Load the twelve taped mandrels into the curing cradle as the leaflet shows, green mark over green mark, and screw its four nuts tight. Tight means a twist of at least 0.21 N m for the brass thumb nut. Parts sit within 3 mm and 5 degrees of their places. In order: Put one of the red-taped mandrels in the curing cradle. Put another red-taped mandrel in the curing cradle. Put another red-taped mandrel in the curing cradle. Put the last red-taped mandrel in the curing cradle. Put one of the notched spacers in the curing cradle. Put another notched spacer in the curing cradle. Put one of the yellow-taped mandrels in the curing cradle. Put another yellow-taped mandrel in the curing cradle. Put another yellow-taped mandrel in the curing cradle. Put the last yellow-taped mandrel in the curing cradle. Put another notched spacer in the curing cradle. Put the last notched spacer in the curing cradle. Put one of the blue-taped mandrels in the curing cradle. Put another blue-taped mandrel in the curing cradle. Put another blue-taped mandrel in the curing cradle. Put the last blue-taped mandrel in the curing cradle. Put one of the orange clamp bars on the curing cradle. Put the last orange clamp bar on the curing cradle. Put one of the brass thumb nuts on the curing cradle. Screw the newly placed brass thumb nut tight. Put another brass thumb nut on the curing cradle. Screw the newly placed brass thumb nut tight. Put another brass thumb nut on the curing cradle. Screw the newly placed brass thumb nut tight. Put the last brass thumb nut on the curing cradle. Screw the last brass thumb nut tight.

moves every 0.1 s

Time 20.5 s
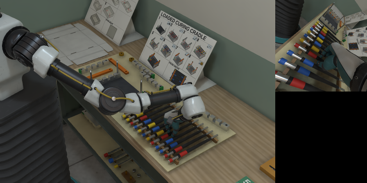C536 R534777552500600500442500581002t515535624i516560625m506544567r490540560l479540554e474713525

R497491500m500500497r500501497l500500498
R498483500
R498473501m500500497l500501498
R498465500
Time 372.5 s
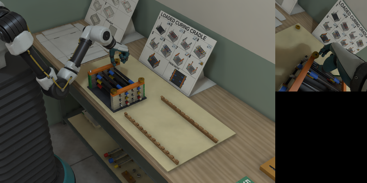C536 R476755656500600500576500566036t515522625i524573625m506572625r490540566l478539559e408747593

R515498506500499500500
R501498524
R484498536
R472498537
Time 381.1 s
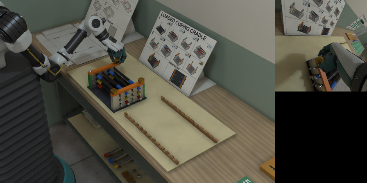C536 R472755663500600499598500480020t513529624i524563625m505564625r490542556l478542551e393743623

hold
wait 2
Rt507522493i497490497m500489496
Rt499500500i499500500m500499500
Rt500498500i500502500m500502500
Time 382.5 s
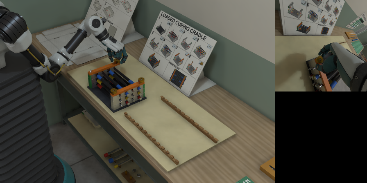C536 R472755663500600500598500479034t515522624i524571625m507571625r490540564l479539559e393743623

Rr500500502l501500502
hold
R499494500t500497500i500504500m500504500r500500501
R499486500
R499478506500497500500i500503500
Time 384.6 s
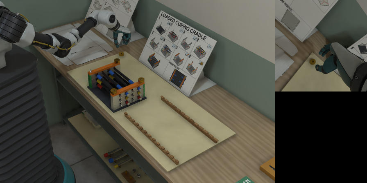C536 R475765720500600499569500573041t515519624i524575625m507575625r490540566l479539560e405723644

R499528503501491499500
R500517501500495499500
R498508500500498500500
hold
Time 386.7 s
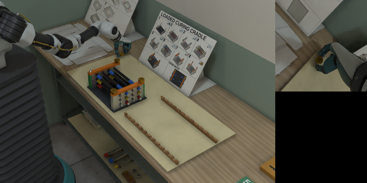C536 R475779720500600500563500578039t515520624i524574625m507574626r490540566l479539560e407723642

Rt500512500i500489500m500488500
Rt500502500i499500500m500499499
Rt501504498i499501499m499500498r500501499l500500498
Rt501510496i499498498m499498497r500500497
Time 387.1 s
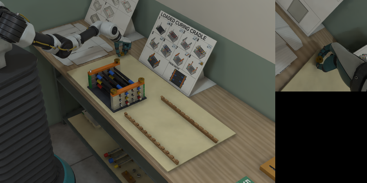C536 R475779720500600500563500578026t515527624i523568625m506567625r490540565l479539559e407723642

Rt501511497i500496499m500496498l501500497
Rt501511498i500493499m500494499r500500497
Rt500510498m500494499r500500497l501501497
Rm500493498
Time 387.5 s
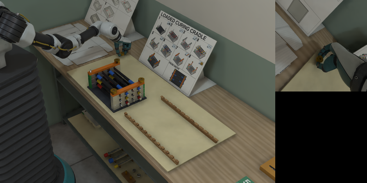C536 R475779720500600500563500578023t515529624i524568625m506567625r490540562l479539556e407723642

Rt501512497i499492498m500493498r500500497l500500498
Rr500501497l500500498
hold
Rr500501498l500501498
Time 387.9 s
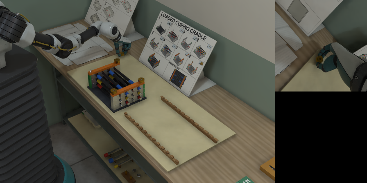C536 R475779720500600500563500578023t515529624i524567625m506566625r490541558l479540553e407723642

hold
hold
Rr500501499l500501499
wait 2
Rr499501499l500501499
hold
R498495500
R498489500
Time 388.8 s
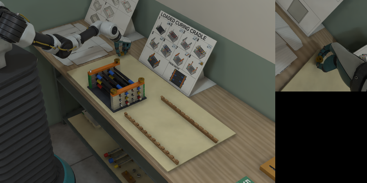C536 R475778720500600500563500578023t515529624i524567625m506566625r490542556l478542551e407723642

R498481500
R499473499
R499465499
R499458500
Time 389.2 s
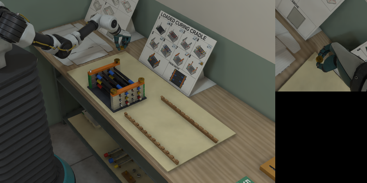C536 R475767720500600500563500578023t515529624i524567625m506566625r490542556l478542551e406724642

R498454501
R498455500
R498460500
R499468500
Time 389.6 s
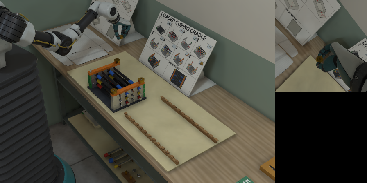C536 R475750720500600500563500578023t515529624i524567625m506566625r490542556l478542551e406721645

R499478500
R499488499
hold
hold
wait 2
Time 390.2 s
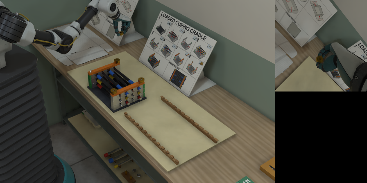C536 R475746720500600500563500578023t515529624i524567625m506566625r490542556l478542551e407719646

hold
B492503500
B478507500
B466510500
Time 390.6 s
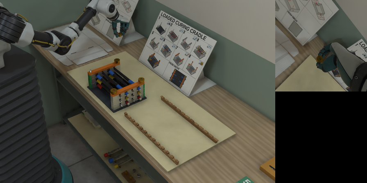C536 R471748718499600499563501578023t515529624i524567625m506566625r490542556l478542551e403719644

B463511499
B472509499
B486504500
hold
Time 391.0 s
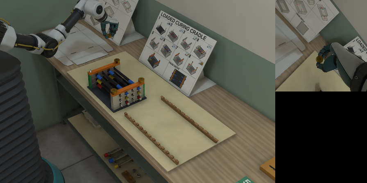C536 R460745710501600500563499578023t515529624i524567625m506566625r490542556l478542551e394719637

hold
hold
hold
hold
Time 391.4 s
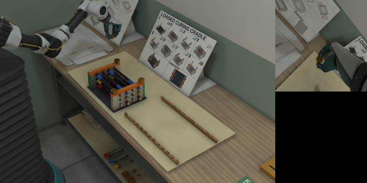C536 R462747711500600500563500578023t515529624i524567625m506566625r490542556l478542551e394719637

hold
Rt500513496m500495498r500501500
hold
hold
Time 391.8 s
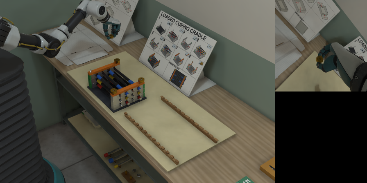C536 R462747711500600500563500578023t514529624i524567625m507566625r490543556l478542551e394719637

R498498498
R494497489500498500500
R491498478500495500500
R489498466500491500500
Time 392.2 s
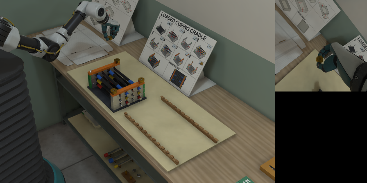C536 R460747705500600500559500580023t514529624i524567625m507566625r490543556l478542551e393723634

R486498457500488500500
R484498450500485500500
R483499448500483500500
R483499447499481500500
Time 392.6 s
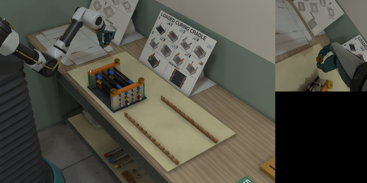C536 R454747685501600500541499591023t514529624i524567625m507566625r490543556l478542551e392735621

R483498448499480501500t502512497m500494499
R483498448500480501500
R483499448500480501500
R483500447500481501500
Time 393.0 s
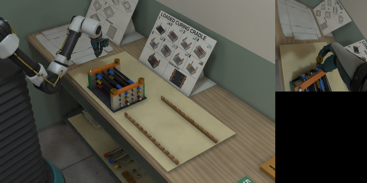C536 R448747663501600500514499599023t515529624i524567625m507566626r490543556l478542551e398743598

R483501448499482501500
R484502453499485501500
R486503459500488501500
R489504470500491501500
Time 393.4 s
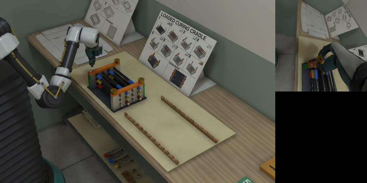C536 R442748645501600500494500600023t515529624i524567625m507566626r490543556l478542551e408739566

R492505480500494502500
R495503492
R498501498
hold
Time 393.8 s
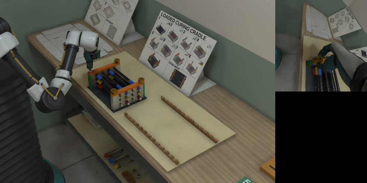C536 R441750641500600500490500600023t515529624i524567625m507566626r490543556l478542551e411734554

hold
hold
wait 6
R499499501
hold
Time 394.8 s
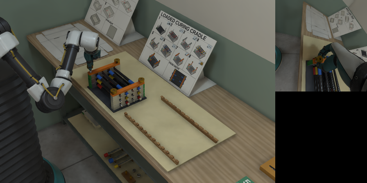C536 R441750641500600500490500600023t515529624i524567625m507566626r490543556l478542551e411734554

hold
hold
R499500501500500499500
R500502500
R500503500
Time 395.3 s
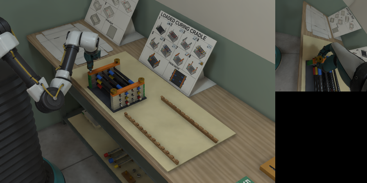C536 R441751641500600500490500600023t515529624i524567625m507566626r490543556l478542551e410735554

R500503500
R499504501
R499504501
R498504501
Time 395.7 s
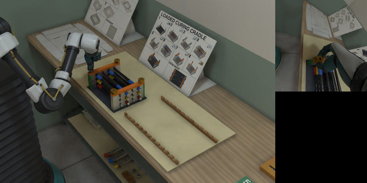C536 R441753641500600500490500600023t515529624i524567625m507566626r490543556l478542551e409736554

R499504501
R499503501t502513497i498492498m500494497
R499501501
hold
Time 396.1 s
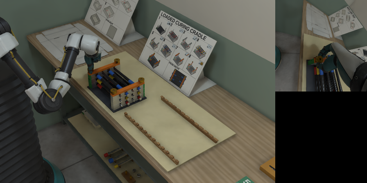C536 R441754641500600500490500600023t515528624i523566625m507565625r490543556l478542551e408736555

hold
R499499500500508500500i499494499m499496499
R499499500500517500500
R499499501500528500500
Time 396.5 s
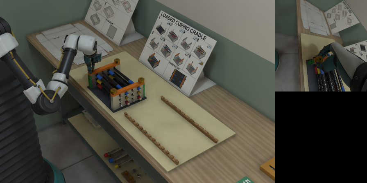C536 R441754641500600500506500600023t515528624i523566625m506565625r490543556l478542551e406738554

R499499501500536500500
R499499501500539500500
R499499501499537499500
R499499502499523499500
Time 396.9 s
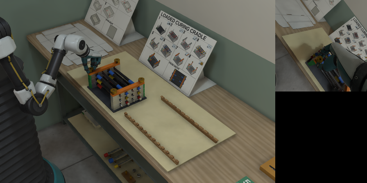C536 R441754641500600500554500584023t515528624i522566625m506565625r490543556l478542551e389749567

R499499502499509500500
R500499501
hold
Rt502511498i500495499m500497499
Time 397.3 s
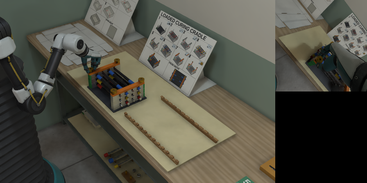C536 R441754641500600500556500583023t515528624i522566625m506565625r490543556l478542551e386750572

Rt500504499i500498499m500499499
Rt500499500i500501500m500501500
Rt500497500i499503500m500503500
Rt500495500i499505500m500505500
Rt500495500i500506500m500506500r500498504l501498503
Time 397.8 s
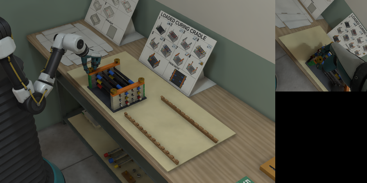C536 R441754641500600500556500583029t514524625i522569625m506568625r490543556l478542551e385750572

Ri501503500r500499503l500499503
Rt501499500r500498507l501498506
R501499500i501500500r500500504l500499503
R511498501500499499500r500500504
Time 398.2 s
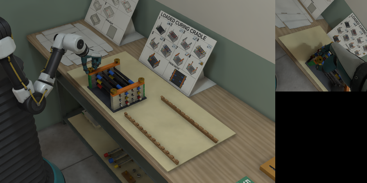C536 R442754641500600500556500583036t515521625i523572625m506572625r490541562l478540556e386750572

R517497503500497499500r500500502l500500502
R500496512500496500500r500500502
R474498520500496500500r500500502
R461498517501496500500l501500502
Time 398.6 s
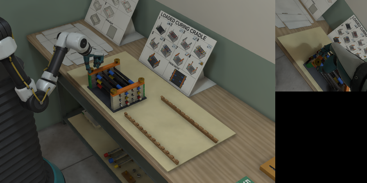C536 R442754644500600499552500585042t510515625i523572625m506572625r490541565l478540558e385751578

R464498507501497500500t506508499r500499501
R483499489500497500500t502503499
R504499477500496500500t500501500
R522499474500496500500
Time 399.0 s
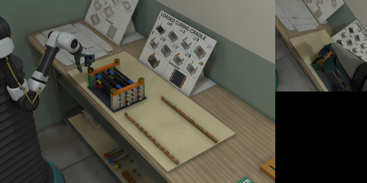C536 R434754642501600500548499588035t515522624i523572625m506573625r490540566l479540559e380752574

R530499477500497501500
R533499484499498501500m499494499
R532499493499497500500m499494499
R522499506500497500500i499493499m500499500
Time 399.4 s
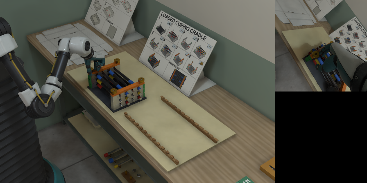C536 R447754636500600499544500590036t515522624i524574625m506572625r490540566l479540559e401740552

R505498519500497500500i500498500
R483499526500497500500
R466499526500496499500i500501500
R458499517500496499500
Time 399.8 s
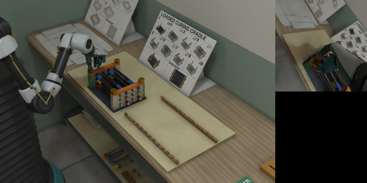C536 R444754644501600499539500592039t509518624i524572625m506572625r490540566l479540559e393748569

R459498506501496500500t507504500
R474499494500496500500t506507499
R496500482499496500500t501502500
R516499477500497500500
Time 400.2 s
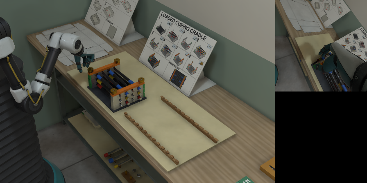C536 R433754643501600500534500594035t516522624i524573625m506572625r490540566l479540559e385750569

R530498480500497501500t499499500
R536499486500497501500
R537500495499497500500m499491498
R530499504500497500500i499493500
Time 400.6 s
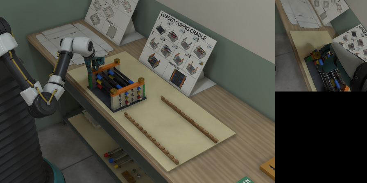C536 R446754637501600499529501596038t515521624i524575625m506573625r490540566l479540559e405737550

R510498516501497500500m500499500
R488498522500497500500i500499500
R468499521500496500500m500501501
R457498516500496499500m500501500
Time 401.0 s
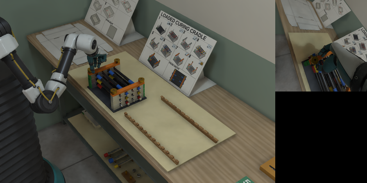C536 R445754644500600500524500597037t512520624i524572625m506572625r490540566l479540559e400744563

R457499504500496500500
R467499494500497500500t507508500
R489499484500496500500t502503500
R512499479500496500500
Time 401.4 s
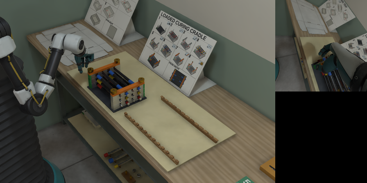C536 R432754642501600500519500598036t516521624i524572625m507573625r490540566l479540559e391747563

R532499482500496500500
R542499489500497501500
R543499500499497500500m498493499
R533500509499497500500m499494499
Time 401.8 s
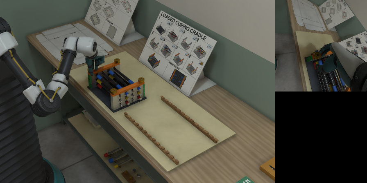C536 R447754638501600500513500599038t516522624i524576626m506573625r490540566l479540559e409733549

R508499518500497500500i499496500m500498500
R485498521500497500500i500499500m501500500
R465498516500496499500m500501500
R455498507500496499500
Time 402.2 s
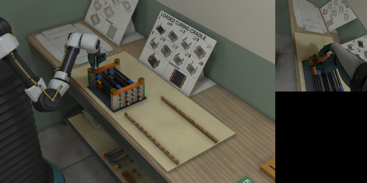C536 R444754644501600499508501600037t512520624i524572625m507572625r490540566l479540559e403742562

R457498496500496500500
R468498489500497500500t507508500
R492499483500497500500t501503500
R515500483500496501500t500501500
